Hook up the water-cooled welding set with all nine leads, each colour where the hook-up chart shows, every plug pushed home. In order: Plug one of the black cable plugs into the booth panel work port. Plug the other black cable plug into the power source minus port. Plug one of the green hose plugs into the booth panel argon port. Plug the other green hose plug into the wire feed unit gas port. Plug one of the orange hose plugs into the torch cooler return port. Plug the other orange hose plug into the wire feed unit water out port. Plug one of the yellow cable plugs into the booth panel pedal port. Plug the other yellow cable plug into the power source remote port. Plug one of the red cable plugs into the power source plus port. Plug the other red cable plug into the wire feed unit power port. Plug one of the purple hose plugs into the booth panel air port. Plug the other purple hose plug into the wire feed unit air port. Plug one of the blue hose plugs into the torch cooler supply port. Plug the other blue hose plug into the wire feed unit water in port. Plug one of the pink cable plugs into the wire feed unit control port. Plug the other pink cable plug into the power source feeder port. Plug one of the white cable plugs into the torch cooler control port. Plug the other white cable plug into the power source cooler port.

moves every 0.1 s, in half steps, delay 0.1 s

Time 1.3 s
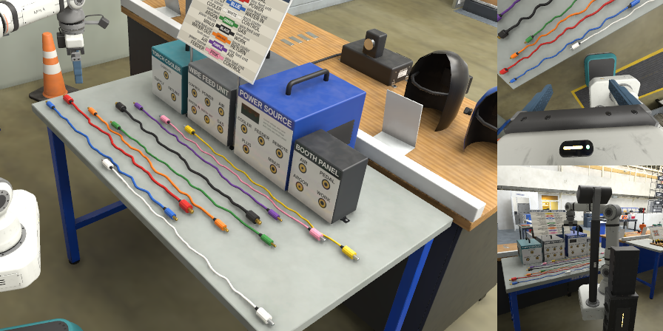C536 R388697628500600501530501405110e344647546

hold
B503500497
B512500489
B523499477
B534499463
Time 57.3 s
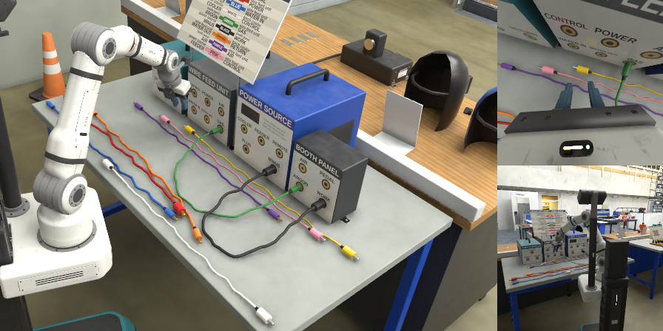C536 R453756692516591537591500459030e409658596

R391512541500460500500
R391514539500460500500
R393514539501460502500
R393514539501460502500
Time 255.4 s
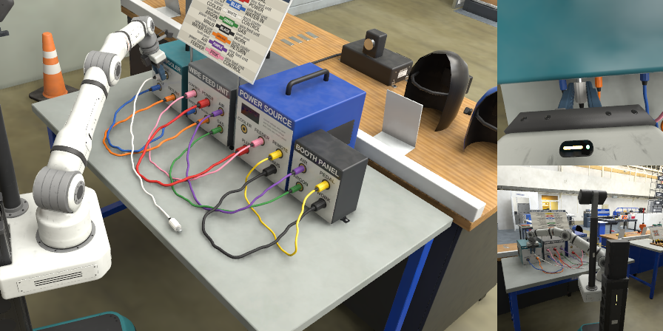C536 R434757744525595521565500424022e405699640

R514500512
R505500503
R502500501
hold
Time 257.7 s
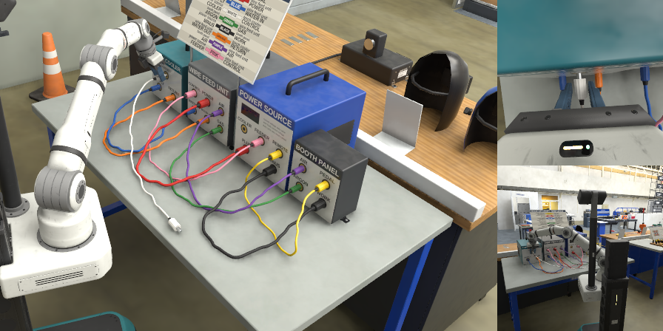C536 R433757742529592526565500424030e402691636

hold
hold
R500500500500500500470
hold
hold
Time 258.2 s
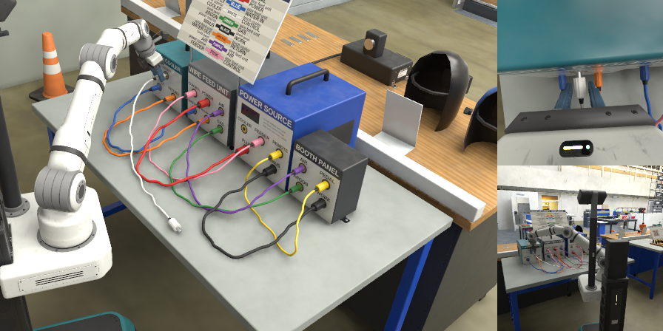C536 R432757742530592526565500424024e402691635

hold
hold
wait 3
R512498511
R523498520
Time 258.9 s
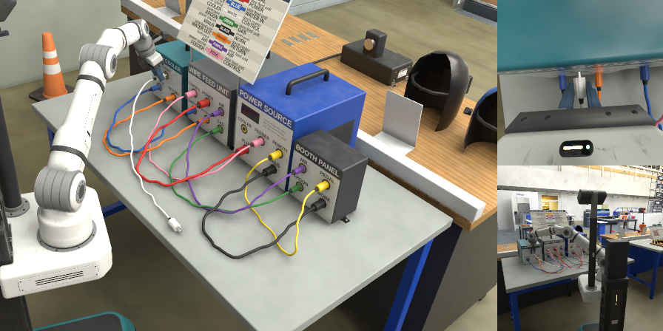C536 R433757742530592526565500424021e402692636

R528498525
R528500523
R522500518
R520500517
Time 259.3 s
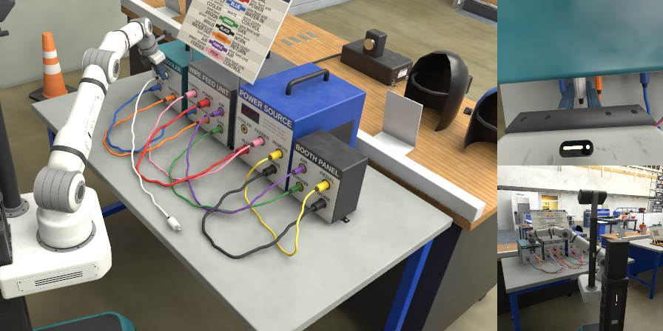C536 R434757744528593524565500424021e404697639

R511500509
R502500499
R499500498
R499500498502500499500
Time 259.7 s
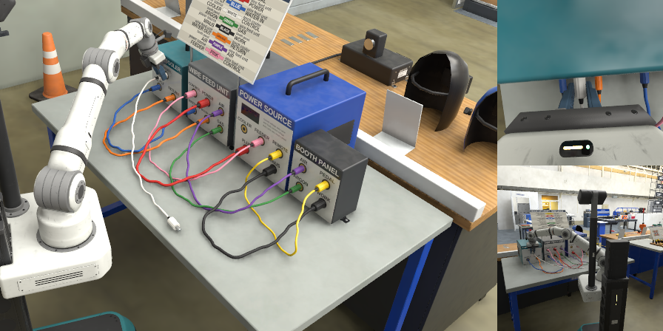C536 R434757744529592526566500424021e403694637

hold
hold
R499500498500500500516
hold
hold
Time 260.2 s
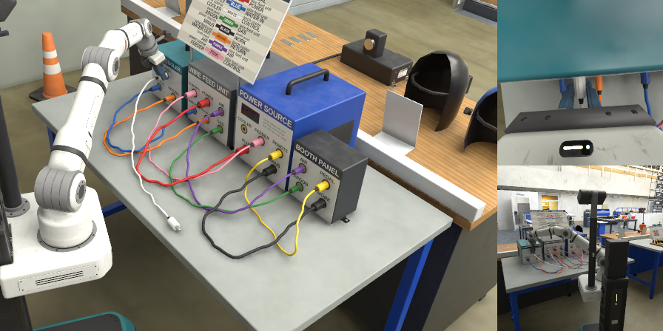C536 R434757744529592526566501425021e403694637

hold
hold
hold
R500496500
R497486497
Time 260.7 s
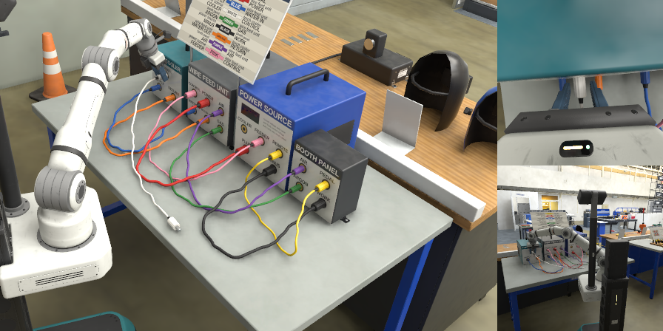C536 R434757744529592526566501425037e403693637

R492472494
R487452483500502500500
R485440471500504500500
R494448445500512500500
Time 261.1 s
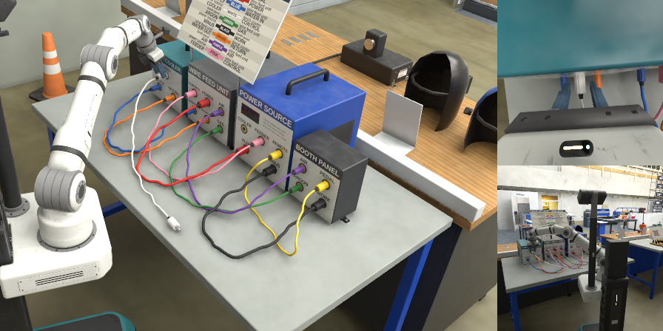C536 R432748741529592526565501424037e402688633

R505470421499520498500
R518494401499528498500
R522508387498534499500
R527514381498536501500
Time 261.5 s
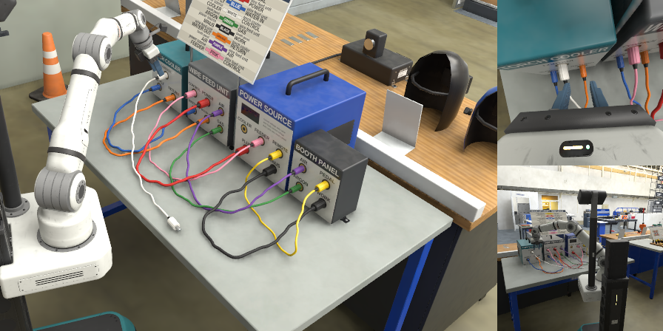C536 R434745725534592521553500415037e400673620

R528514379498538501500
R528516379498538499500
R526516379496536499500
R526516379496536499500
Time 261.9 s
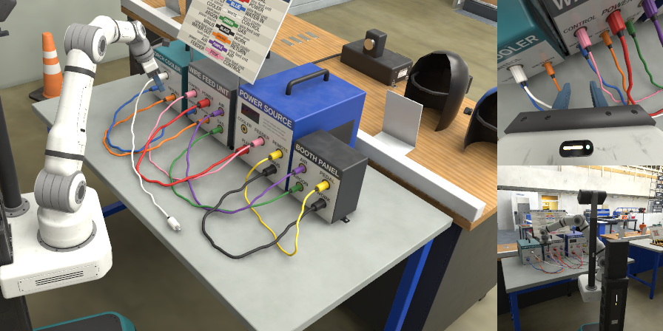C536 R440749701538592511529499404037e401663606

R526514379498536501500
R526514379498538501500
R526516379496538501500
R526516379496536499500
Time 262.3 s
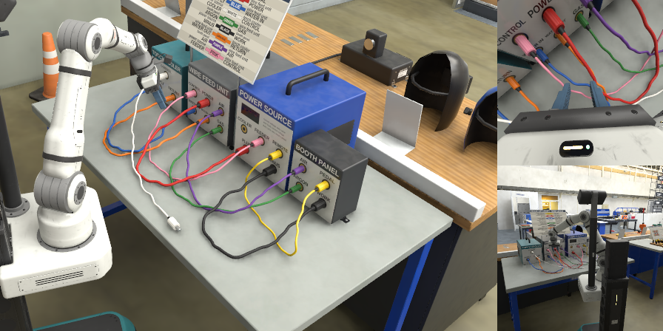C536 R445752673539592499501498400037e401656594

R526516379498536499500
R526514379498536501500
R524516380496538501500
R524516380496538501500
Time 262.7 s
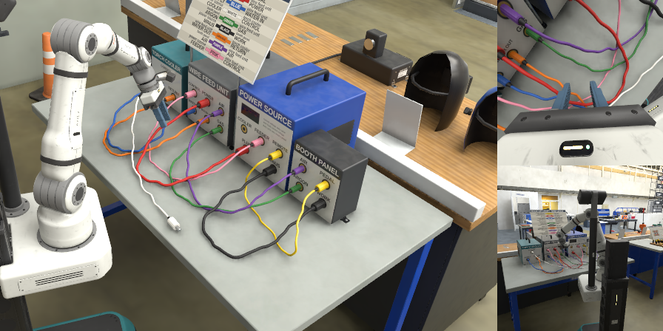C536 R450755652537592489479497402037e401652582

R524516380498536501500
R524514380498536501500
R524514380496536501500
R524514380496536501500
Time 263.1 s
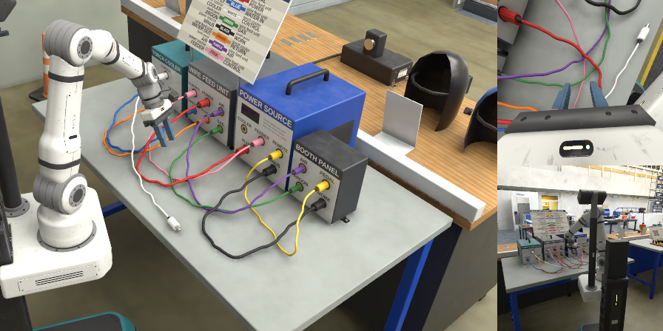C536 R456759624532592478452495412037e400649572

R524514380498536501500
R524514380498536501500
R524516380498538501500
R524516380496538501500
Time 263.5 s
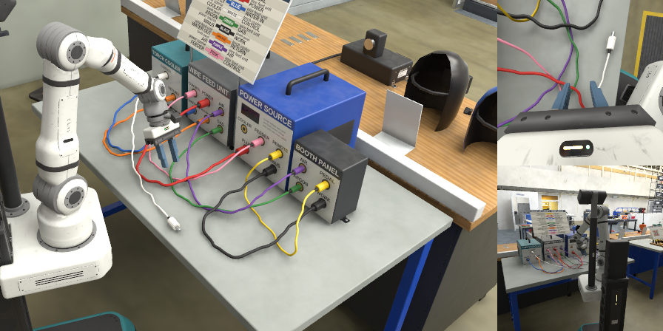C536 R460762602525592471434495425037e399648564

R522514380496536501500
R522512387498534501500
R523512395498532501500
R517510420498524501500
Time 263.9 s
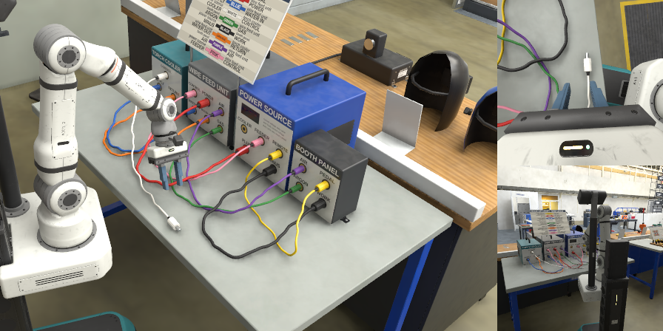C536 R464765579516592465417493444037e399647559

R512506448498516501500
R507502475
R505500488498502499500
hold
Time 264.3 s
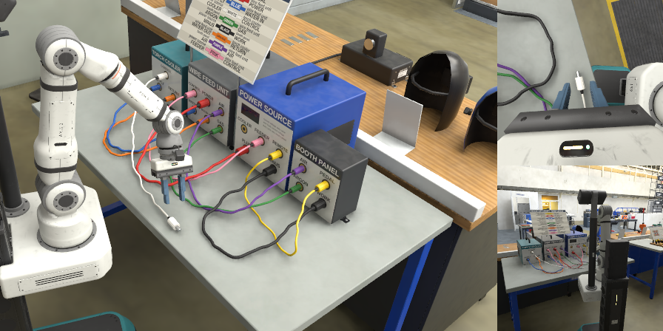C536 R466766569512592463412493453037e400647559

hold
R500500500500500500500
hold
hold
R499512498500502500500
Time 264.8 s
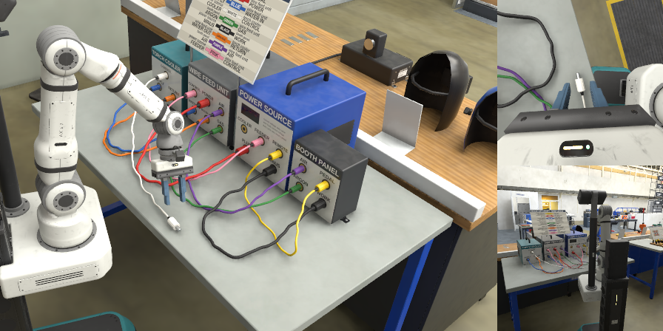C536 R467766569512592462412493453037e400647559

R497526497500506500500
R496546495
R496556495501506502500
R499562496
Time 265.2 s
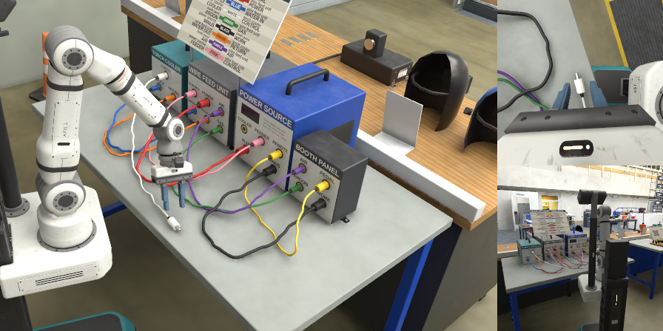C536 R466776568510592462410492457037e407649562

R499560498
R500554500
R500546500
R500532500
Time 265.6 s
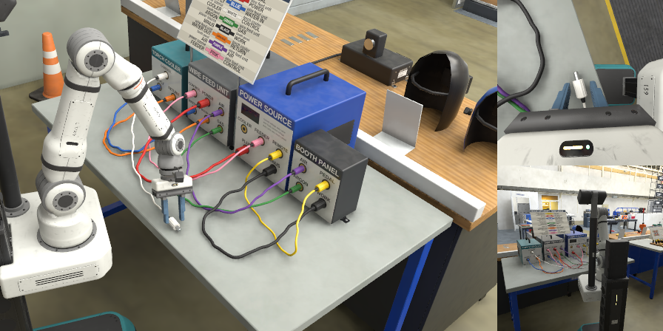C536 R466787568510592462410492457037e418652568

R500520500
R500508500
R500504500
hold
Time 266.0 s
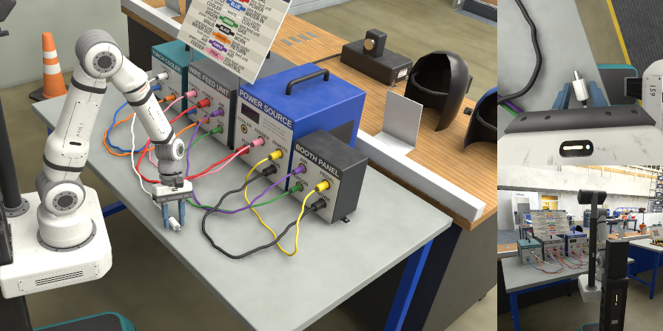C536 R466788568510592462410492457037e420653569

hold
R500504500498500501463
hold
hold
hold
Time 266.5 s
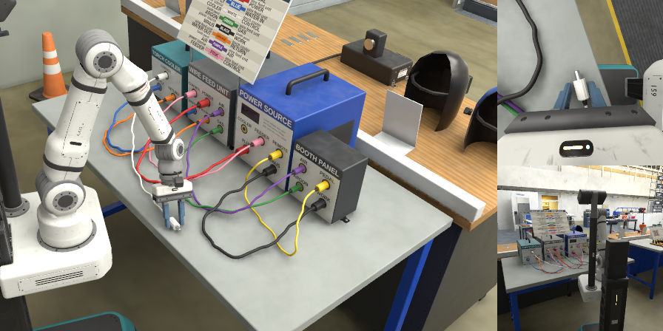C536 R467788568511592462410493457022e420653569

hold
hold
R498496499
R496482499
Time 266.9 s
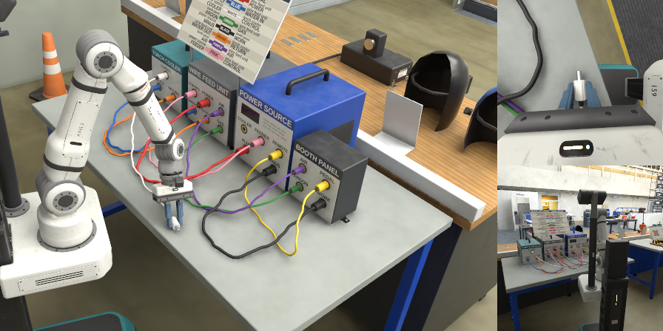C536 R466788568511592461410492457022e420653569

R498460499
R498434501
R502424506502496499500
R507430517502488499500
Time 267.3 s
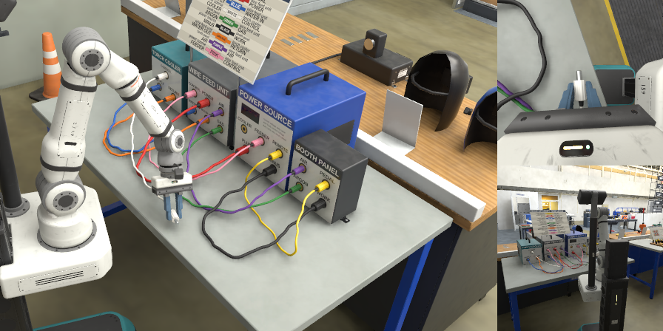C536 R466777568511592462411492456022e409649563

R516450531500478500500
R524468545500470500500
R529482554500464500500
R530486558502462499500
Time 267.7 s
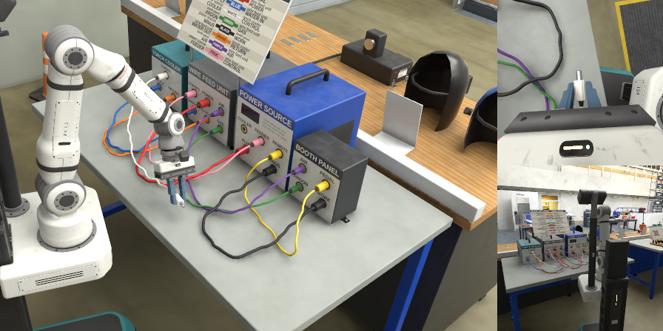C536 R470769576518592465421493440022e404648562

R529488560501460498500
R529488560501460498500
R529488560502460499500
R531488560502460499500
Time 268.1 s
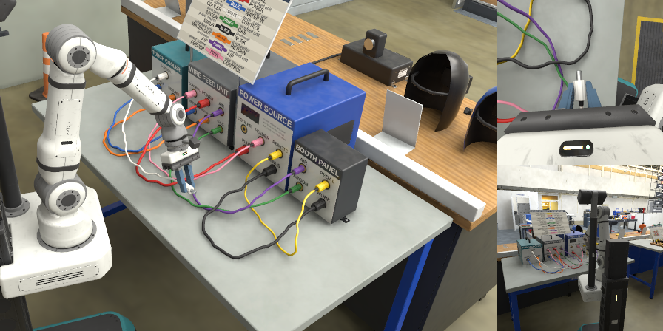C536 R477766590529592473443494418022e405648564

R528488558502460499500
R526488559502460499500
R529488560502460499500
R529488560502460499500
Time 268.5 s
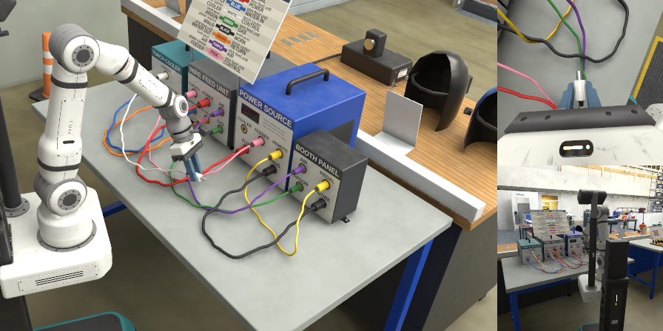C536 R483764602536592483469495405022e407649567

R527488561502460499500
R527486561504460499500
R527488561504460501500
R527488561502460501500
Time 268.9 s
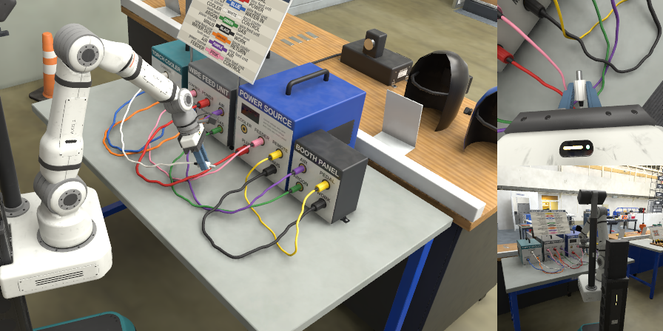C536 R488761615539592495496496400022e409650569

R527488561502460499500
R524488560502460499500
R524488560502460501500
R525486561502460501500
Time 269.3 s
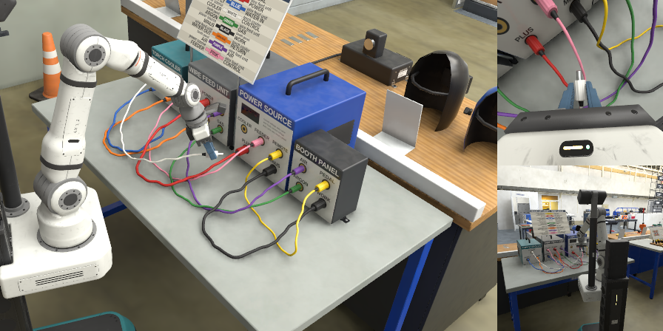C536 R492759625539592506521497402022e412651572

R525488561502460501500
R523488562502460501500
R522488560502460501500
R522488560502460501500
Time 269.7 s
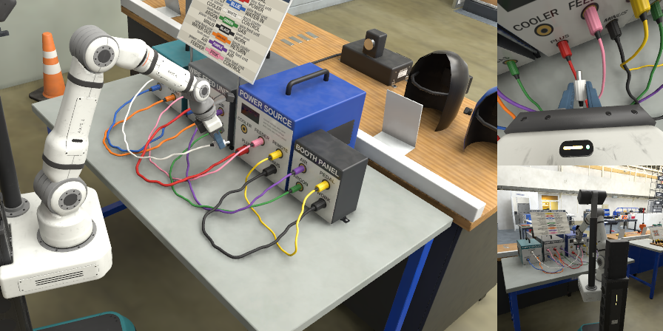C536 R497757638535592517547499412022e417653576

R526492557502464501500
R528498552502470499500
R527506540502480499500
R521508527502490499500
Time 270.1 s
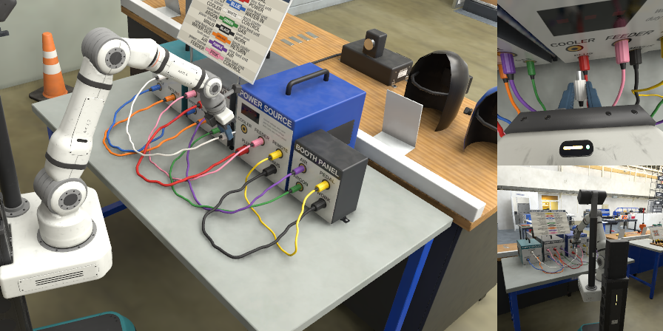C536 R503756649530592525565500424022e423657581

R513506515
hold
hold
hold
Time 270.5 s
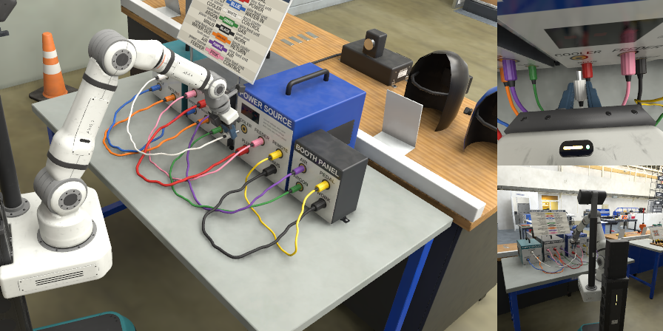C536 R504757650530592526566500425022e425658582

hold
hold
R510496505499498502500
R518492511
R521494513
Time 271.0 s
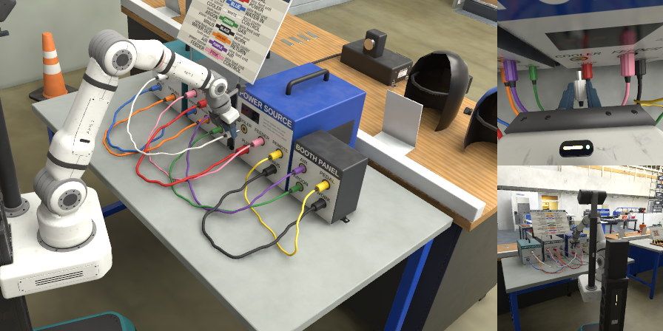C536 R506756651529592526566500425022e426659583

R516498512
R515498514
R515500514
R511500509
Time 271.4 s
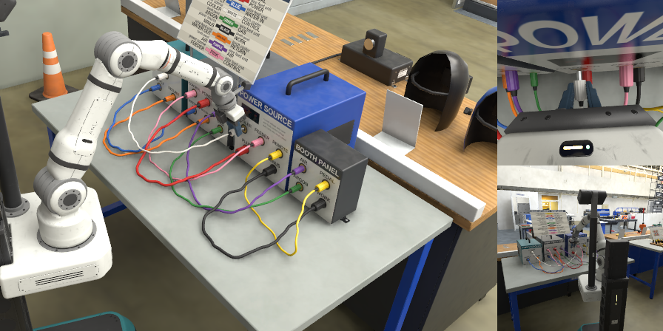C536 R509756654528593525566500425022e429660585

hold
hold
hold
R512498511
R525500522
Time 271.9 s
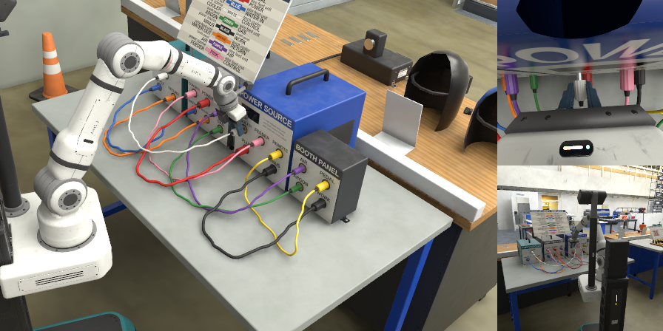C536 R510756654528593525566500425022e430661586

R529500527
R528500525
R526500524
R515500514
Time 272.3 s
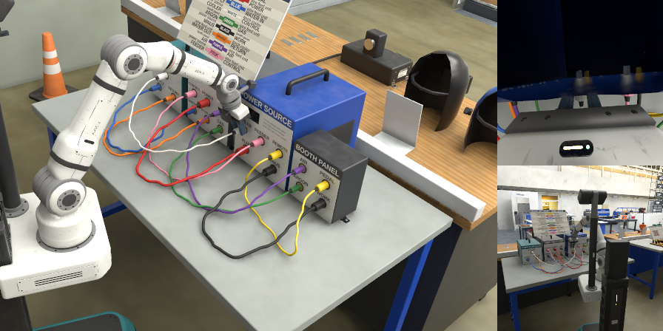C536 R513757657527593524566500425022e432663589

R506498507
R498498499
R495498497
hold
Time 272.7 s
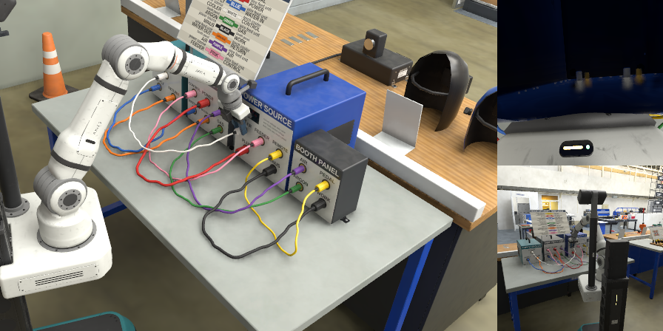C536 R513757657528593525566500425022e431662588

hold
R495498497500500500540
R495498497500500500540
R495498497500500500540
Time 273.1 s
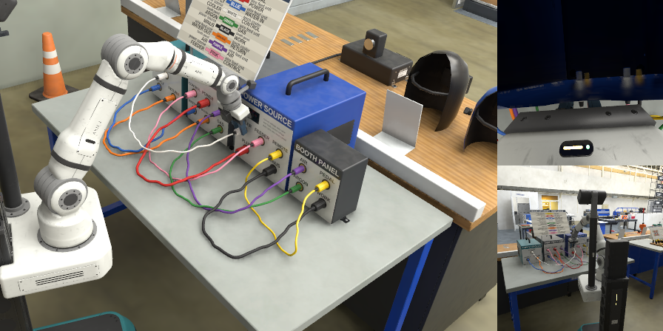C536 R512757657528593525566500425026e431662588

R499498498500498500534
hold
R500500500500500500500
hold
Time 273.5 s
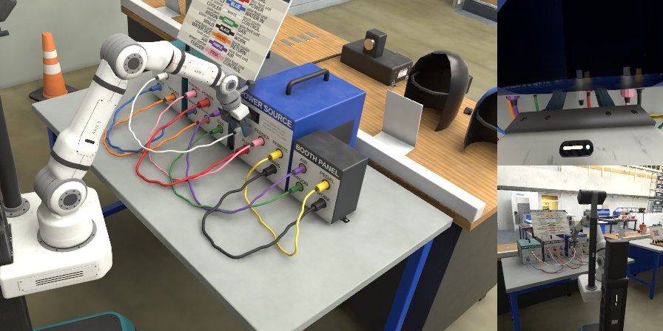C536 R512756656528593525566500425064e431662587

hold
R499498498
R497488497
R491472492
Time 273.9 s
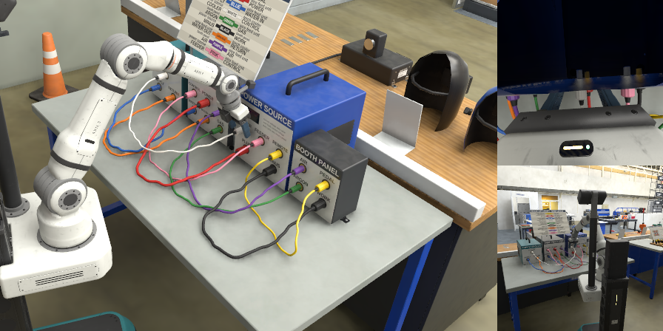C536 R512756656528593525566500425064e431662587

R483450486
R471434480502500499500
R453432475503500497500
R433440472503500497500
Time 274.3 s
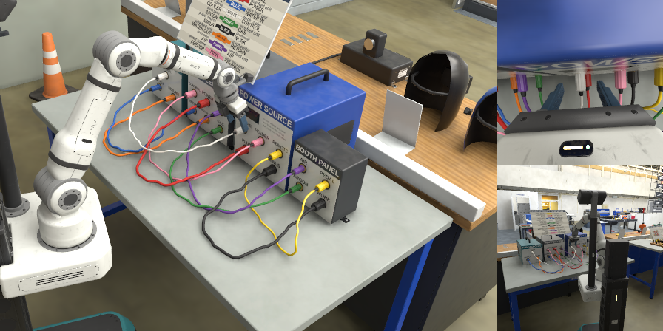C536 R508746653529592526566500425064e423656581

R414450470505500494500
R402456467505500494500
R397460464507500494500
R400462465507500494500
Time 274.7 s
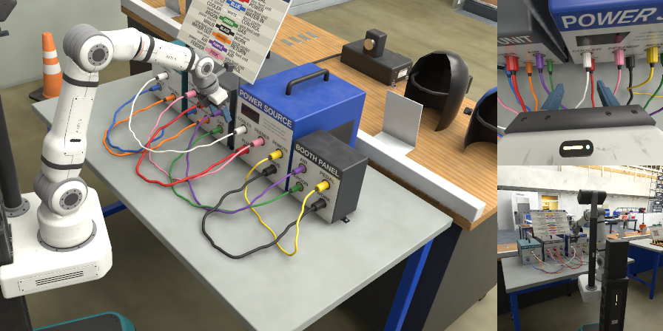C536 R490736647533590529566500425064e405649568

R402466467505502494500
R409466469505502494500
R430474475503500495500
R454482485503500497500
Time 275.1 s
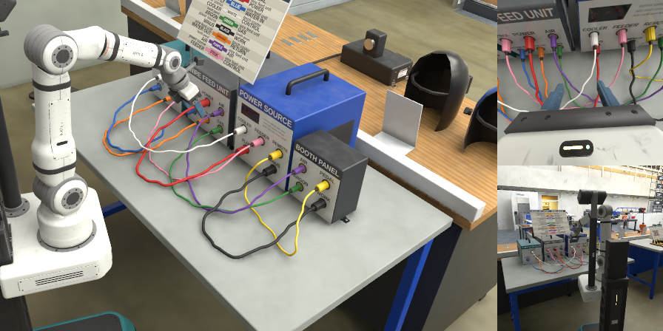C536 R471729640537587533566500424064e390647554

R479494494
R493498498
hold
hold
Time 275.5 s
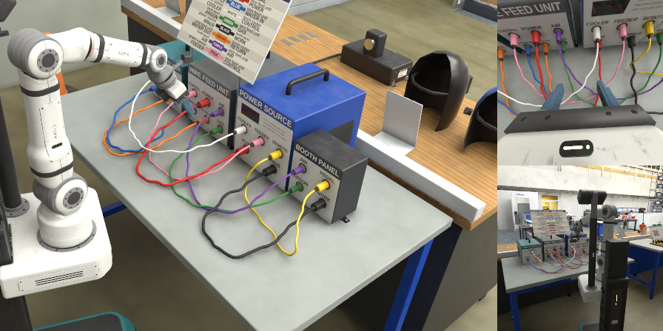C536 R467727639538586533565500424064e388647551

hold
hold
hold
hold
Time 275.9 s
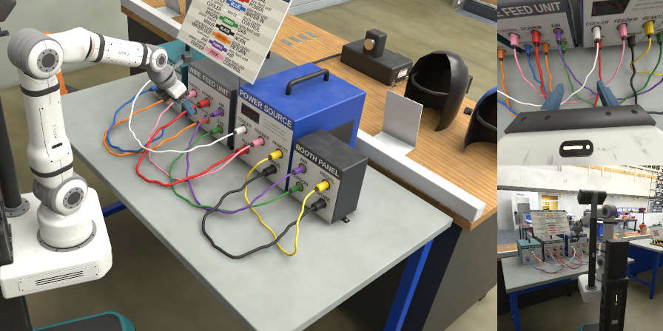C536 R467727639538586533565500424064e388647551

hold
hold
hold
hold
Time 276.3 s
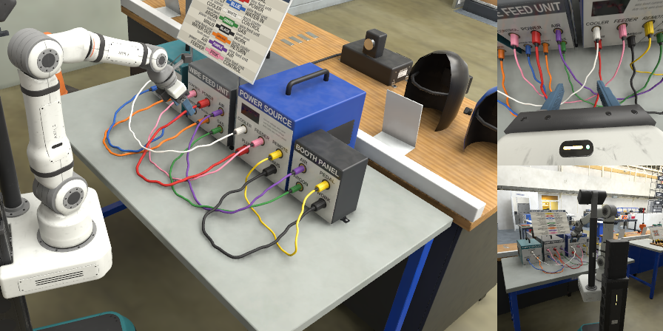C536 R467727639538586533565500424064e388647551

done
